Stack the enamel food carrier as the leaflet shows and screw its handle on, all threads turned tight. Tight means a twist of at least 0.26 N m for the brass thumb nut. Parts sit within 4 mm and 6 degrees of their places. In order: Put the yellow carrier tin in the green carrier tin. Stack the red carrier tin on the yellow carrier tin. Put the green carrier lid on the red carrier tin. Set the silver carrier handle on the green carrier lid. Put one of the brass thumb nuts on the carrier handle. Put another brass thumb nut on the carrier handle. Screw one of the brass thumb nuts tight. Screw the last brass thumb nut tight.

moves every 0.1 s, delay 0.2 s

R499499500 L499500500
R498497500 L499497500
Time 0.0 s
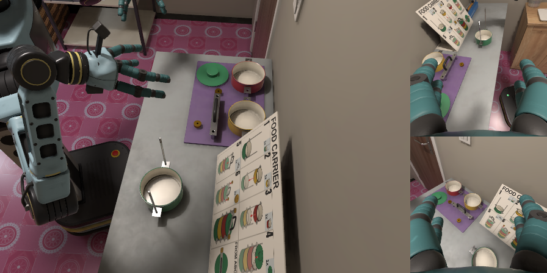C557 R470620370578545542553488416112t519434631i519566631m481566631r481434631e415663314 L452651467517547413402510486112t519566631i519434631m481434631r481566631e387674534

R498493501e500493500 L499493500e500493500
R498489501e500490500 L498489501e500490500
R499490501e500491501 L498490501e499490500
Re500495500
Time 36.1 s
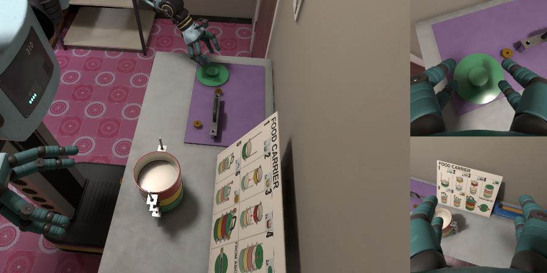C557 R443617300589546508515488402112t519434631i519566631m481566631r481434631e371660270 L506704474560573468453500412064t519540631i519460631m481460631r481540631e405639517

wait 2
L503506497
L508513495501500500500
L512521493
L513524492e524505490
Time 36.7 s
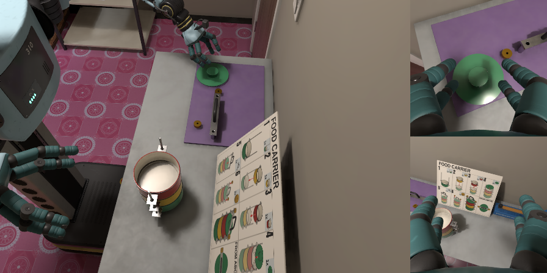C557 R443617300589546508515488402112t519434631i519566631m481566631r481434631e371660270 L507706473560573468453500412064t519540631i519460631m481460631r481540631e406639517

L511525494e519505491
L507523496e516505492
L503521498e511505494
L501519499e509504495
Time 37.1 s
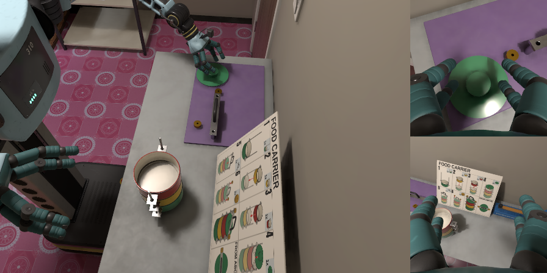C557 R443617300589546508515488402112t519434631i519566631m481566631r481434631e371660270 L511713471560573468453500412064t519540631i519460631m481460631r481540631e413641514

L500513500
L499507500
hold
hold
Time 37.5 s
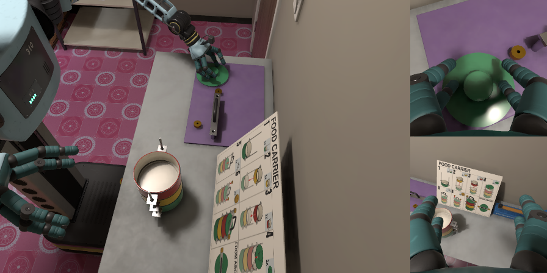C557 R443617300589546508515488402112t519434631i519566631m481566631r481434631e371660270 L512718471560573468453500412064t519540631i519460631m481460631r481540631e415642512

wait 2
Lt500488500i500512500m500512500r500488500
hold
Lt500488500i500512500m500512500r500488500
Lt500496499i500506499m500506499r500494499
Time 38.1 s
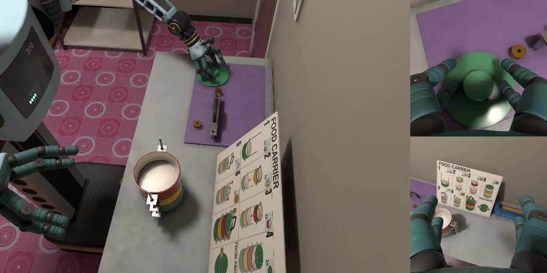C557 R443617300589546508515488402112t519434631i519566631m481566631r481434631e371660270 L511719471560573468453500412053t519534631i519465631m481465631r481535631e415642512

Lt500489497i500517495m500519495r500481495
Lt500480493i500531488m500534487r500466487
Lt500476490i500536482m500542480r500458480
Lt500488495i500520490m500537484r500463484
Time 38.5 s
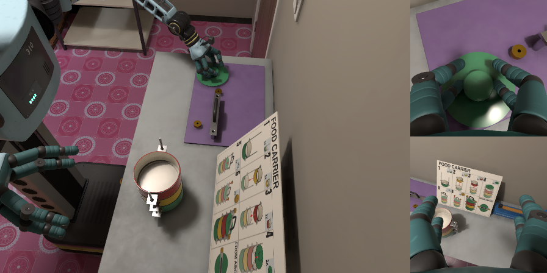C557 R443617300589546508515488402112t519434631i519566631m481566631r481434631e371660270 L511719471560573468453500412025t519522629i519480629m481471631r481529631e415642512

L499494500t500515506i500478509m500505500r500495500
L499486499t500516506i500476509
L498478495t500513505i500479508m500507500r500493500
L495473487m500509500
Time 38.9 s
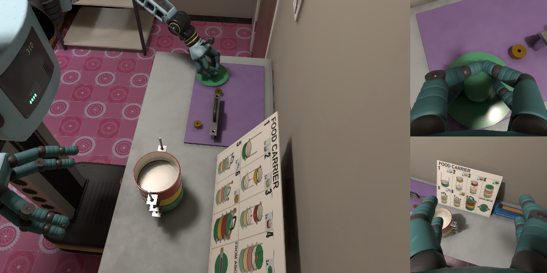C557 R443617300589546508515488402112t519434631i519566631m481566631r481434631e371660270 L511718471560573468453500412009t519516628i519491626m481470631r481530631e415642513

L491470475m500510499r500490499
L486468463m500511498r500489498
L483466453m500511498r500488498
L481464447m500512498r500487498
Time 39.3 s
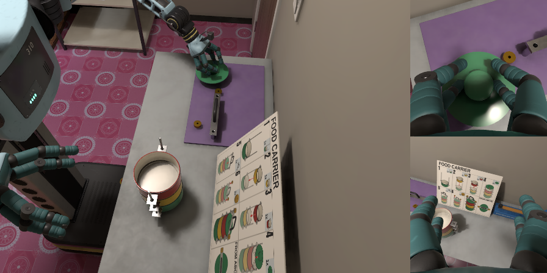C557 R443617300589546508515488402112t519434631i519566631m481566631r481434631e371660270 L510710466560573468453500412033t519525631i519476631m481470632r481530632e413640514

L480463444m500513497r500486497
L480463444m500514497r500486497
L480463444m500515496r500485496e518491491
L480463443m500516496r500484496
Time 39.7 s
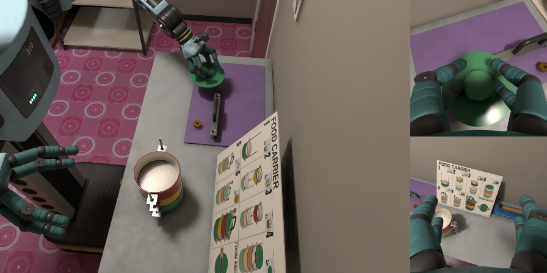C557 R443617300589546508515488402112t519434631i519566631m481566631r481434631e371660270 L504698449560573469453501412033t519525631i519476631m481471632r481529632e414638513

L479463443r500483496
L479463443m500517495r500482495
L479464443m500518495
L479465443m500519495r500481495
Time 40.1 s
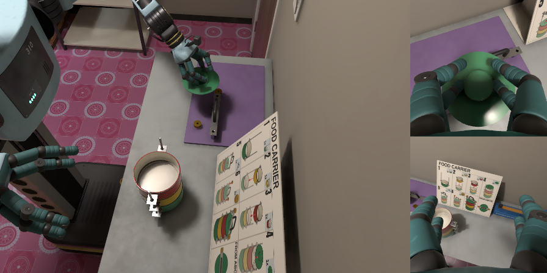C557 R443617300589546508515488402112t519434631i519566631m481566631r481434631e371660270 L498686430560573469453501412033t519525631i519476631m481471632r481529632e422635509

L478467442m500520494r500480494e535485467
L478471440e536483462
L477474438m500521493r500479493e536482456
L477479437m500522493r500478493e535484449
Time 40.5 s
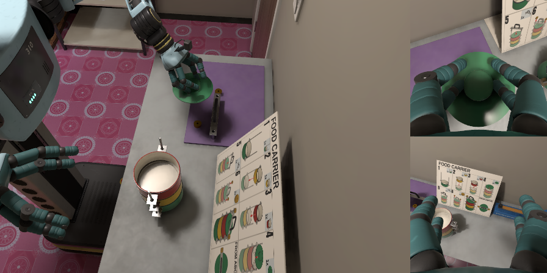C557 R443617300589546508515488402112t519434631i519566631m481566631r481434631e371660270 L491674409560573469453501412033t519525631i519476631m481471632r481529632e434631499

L477483436m500523493r500477493e532485446
L477487436r500476493
L476492436m500524492r500476492
L475496435m500525492r500475492
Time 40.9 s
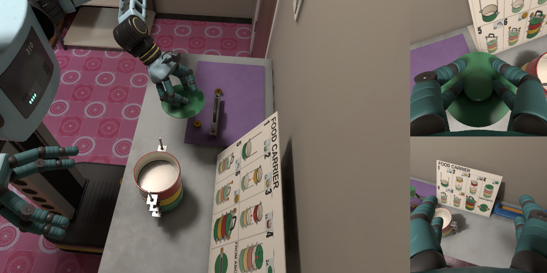C557 R443617299589546508515488402112t519434631i519566631m481566631r481434631e371660270 L484668388560574469453501412033t519525631i519476631m481471631r481529632e445625481

L475499435r500474492
L475501435m500526492r500473491
L476503439m500527491
L478504444m500528491r500472491
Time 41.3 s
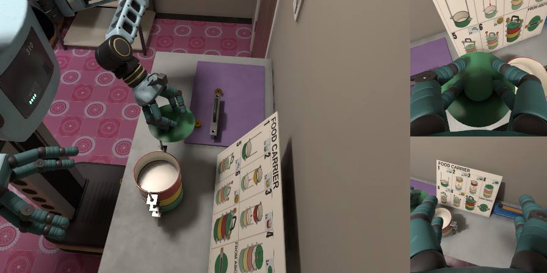C557 R443617299589546508515488402112t519434631i519566631m481566631r481434631e371660270 L478668368560574469453501412033t519525631i519476631m481471631r481529632e451624459

L481503452r500471490
L485503461m500529490
L489502474m500530490r500470489
L494501486r500469489
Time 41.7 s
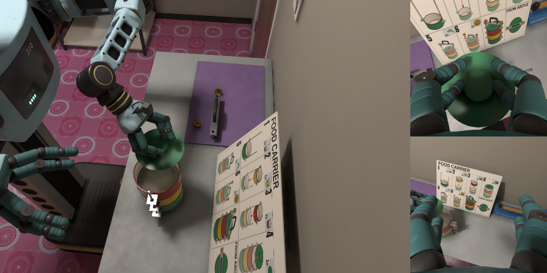C557 R443617299589546508515488402112t519434631i519566631m481566631r481434631e371659270 L471669350560574469453501412033t519525631i519476631m481471631r481529632e450624441

Lm500531489r500469488
L499499500m500532489r500468488
Lr500467488
Lm500533488r500467487
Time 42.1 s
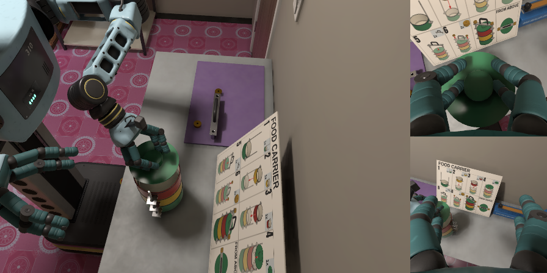C557 R443617299589546508515488402112t519434631i519566631m481566631r481434631e371659270 L469670344560573469453501412033t519525631i519476631m481471631r481529632e450625437

Lr500466487
Lm500534487r500465486
L500499502m500535487
L500499503r500464486
Lm500536486r500464485
Lr500463485
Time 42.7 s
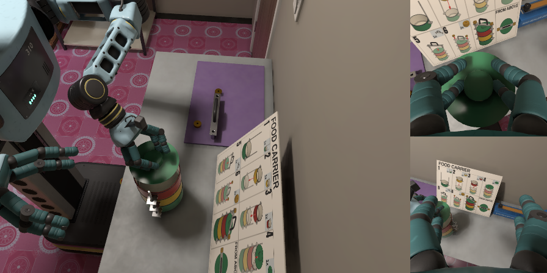C557 R443617299589546508515488402112t519434631i519566631m481566631r481434631e371660270 L470669345560573468453500412033t519525631i519476631m481472632r481529632e450625438

Lm500537485r500462484
Lm500538485
Lm500538484r500461483
L499500501m500539484
L498507501m500539483r500460482
L498516501m500540483r500459482
L498524501
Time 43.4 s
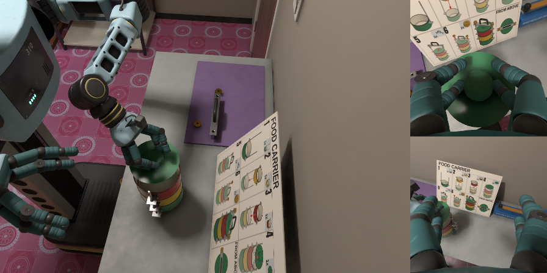C557 R443617299589546508515488402112t519434631i519566631m481566631r481434631e371660270 L470670345560573468453501412033t519525631i519476631m481472632r481529632e450625438

L498528501500500501500m500541482r500459481
L498527502
L499522502
L499517502
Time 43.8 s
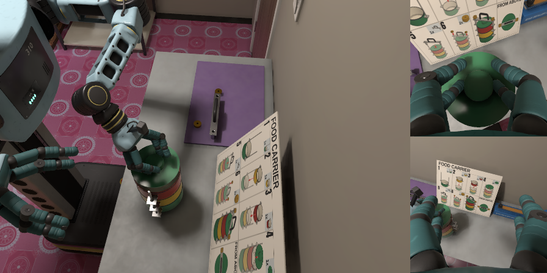C557 R443617299589546508515488402112t519434631i519566631m481566631r481434631e371660270 L469677345560574468453500412033t519525631i519476631m481472632r481529632e450629437

L499513501m500541481
hold
hold
hold
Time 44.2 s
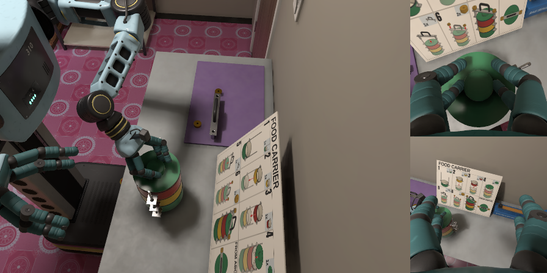C557 R443617299589546508515488402112t519434631i519566631m481566631r481434631e371660270 L469684345559574468453500412033t519525631i519476631m481472632r481529632e450631437

L499500502
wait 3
Lt500506500i500493500m500535485r500464485
Lt500516500i500483500m500526490r500473490
Lm500524491r500475491
Lm500522492r500477492
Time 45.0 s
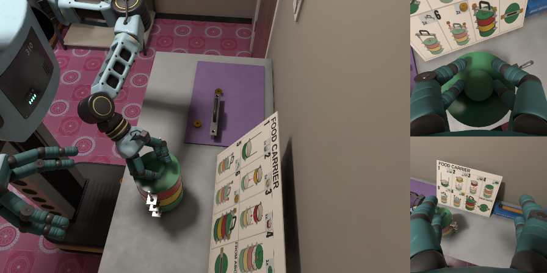C557 R443617299589546508515488402112t519434631i519566631m481566631r481434631e371660270 L469684345559574468453500412046t519531632i519469631m481472631r481529632e450631437

Lm500520493r500479493
Lm500518494r500482493
Lm500516495r500484494
Lm500514496r500486495
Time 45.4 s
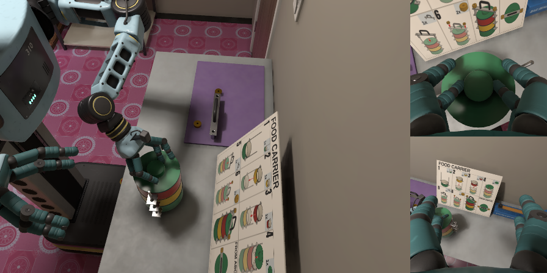C557 R443617299589546508515488402112t519434631i519566631m481566631r481434631e371660270 L469684345559574468453500412065t519541631i519459631m481471631r481529631e450631437

Lm500511496r500488496
Lm500509497r500490497
Lm500507498r500492498
Lm500505499r500494499
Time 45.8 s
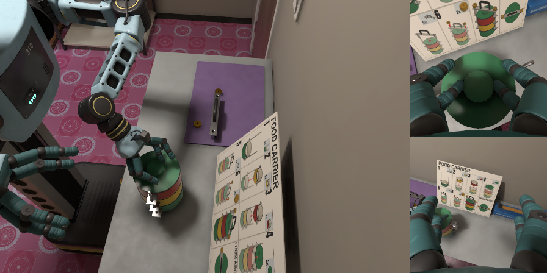C557 R443617299589546508515488402112t519434631i519566631m481566631r481434631e371660270 L469684345559574468453500412066t519541631i519459631m481470630r481530629e450631437

Lm500503500r500496500
Lm500502500r500498500
Lm500500501r500500501
Lm500498501r500502501
Lm500496501r500504501
Lm500495501r500506501
Lm500493500r500508500
Lm500493500r500507500
hold
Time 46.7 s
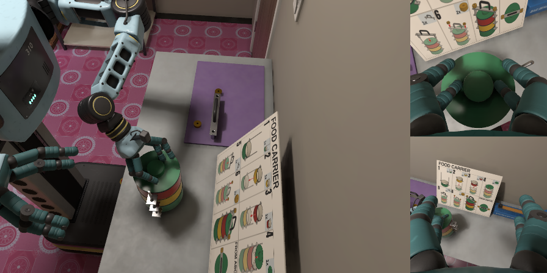C557 R443617299589546508515488402112t519434631i519566631m481566631r481434631e371660270 L469684345559574468453500412066t519541631i519459631m481464631r481536631e450631437

Lr500503500
hold
hold
L499490501t500488500i500512500m500512500r500488500
L498479501
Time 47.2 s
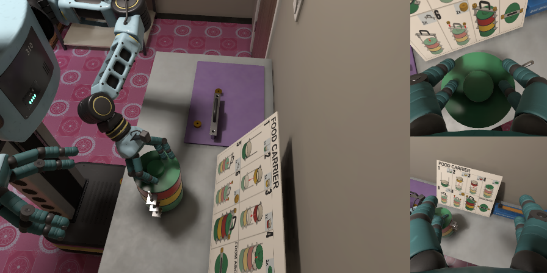C557 R443617299589546508515488402112t519434631i519566631m481566631r481434631e371660270 L469684345559574468453500412066t519541631i519459631m481459631r481541631e450631437

L494467504t500488500i500512500m500512500r500488500
L489461509500501500500i500511500m500511500r500489500
L488458521500504500500t500494500i500505500m500505500r500495500
L492461536500508500500t500495500i500506500m500505500r500495500
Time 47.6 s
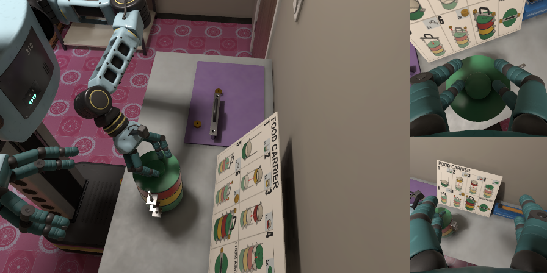C557 R443617299589546508515488402112t519434631i519566631m481566631r481434631e371660270 L467674346559574468452500412037t519527631i519474631m481474631r481526631e450627438

L507476552501515500500t500492498i500511497m500511497r500490497
L523493564501522501500t500498499i500502499m500502499r500498499
L536507570502526501500r500500501
L541515572502527501500t500502501i500497501m500497501r500503501
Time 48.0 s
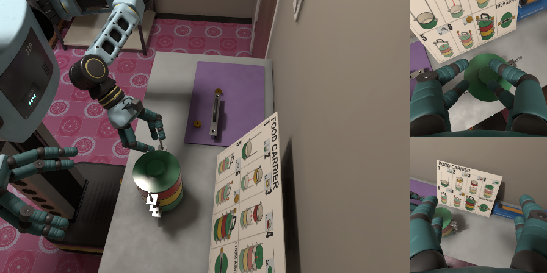C557 R443617299589545508515488402112t519434631i519566631m481566631r481434631e371660270 L470667362552574459438500422024t519521630i519480630m481480630r481520630e451624457

L542519572502527501500r500501501
L542522571501527501500
L542524570501527501500
L542527569501528500500
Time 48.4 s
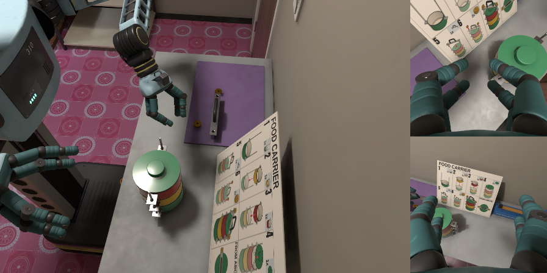C557 R443617300589545508515488402112t519434631i519566631m481566631r481434631e371660270 L482672382538576448419501442028t519522631i519478631m481478631r481522631e443631485

L542529568501528500500
L542531567501528500500
L540532566502528500500
L538533563501527500500
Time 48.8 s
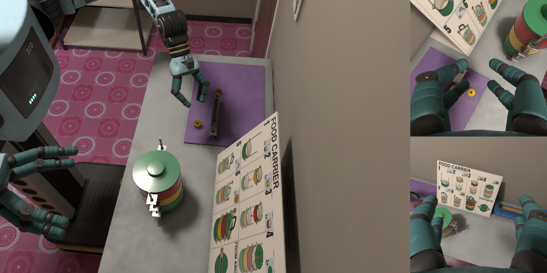C557 R443617300589545508515488402112t519434631i519566631m481566631r481434631e371660270 L495682404520577440405500469028t519522631i519478631m481478631r481522631e436638497

L534531558501525500500
L531529551501523500500
L526524542502519499500
L519519533502515499500
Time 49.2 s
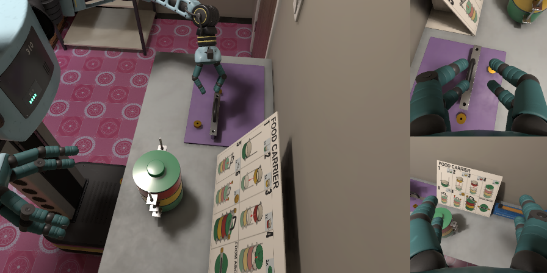C557 R443617300589546508515488402112t519434631i519566631m481566631r481434631e371660270 L507692424501578437400500498028t519522631i519478631m481478631r481522631e438644493

L511512520501510499500e511509479
Le507507487
L500502503501502500500
hold
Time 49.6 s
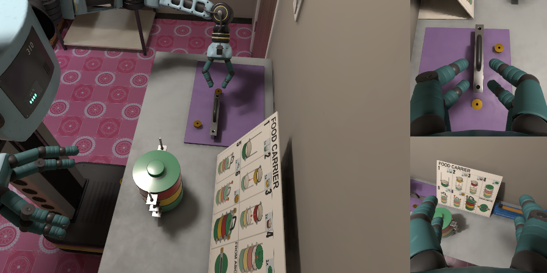C557 R443617300589546508515488402112t519434631i519566631m481566631r481434631e371660270 L512697433493578438401500511028t519522631i519478631m481478631r481522631e442647486

hold
hold
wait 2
L499500499
hold
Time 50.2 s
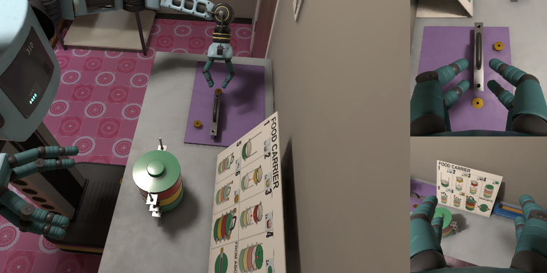C557 R443617300589546508515488402112t519434631i519566631m481566631r481434631e371660270 L512697433493578438401500512028t519522631i519478631m481478631r481522631e442647486

hold
hold
hold
L498505496
L497511491
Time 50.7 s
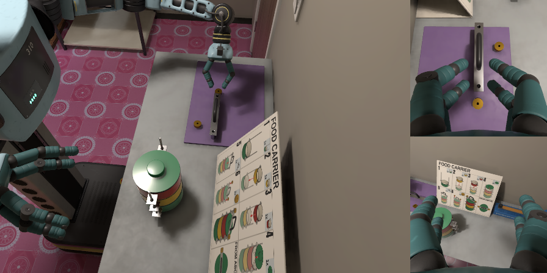C557 R443617300589546508515488402112t519434631i519566631m481566631r481434631e371660270 L512698433493579438401500512028t519522631i519478631m481478631r481522631e442647486

L497518485501500500500
L497521482
L497521483
L497520484
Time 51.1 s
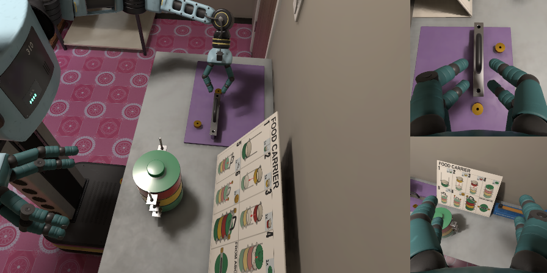C557 R443617300589546508515488402112t519434631i519566631m481566631r481434631e371660270 L512703428492579439401500512028t519522631i519478631m481478631r481522631e443649484

L497518487
L497515488
L497510492
hold
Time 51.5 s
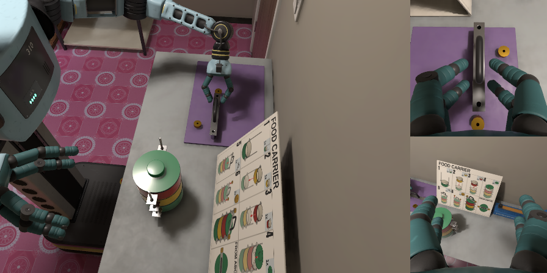C557 R443617300589546508515488402112t519434631i519566631m481566631r481434631e371660270 L511709424492579439401500512028t519522631i519478631m481478631r481522631e443652481

hold
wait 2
Lt500495500i500505500m500505500r500495500
hold
Lt500495500r500495500
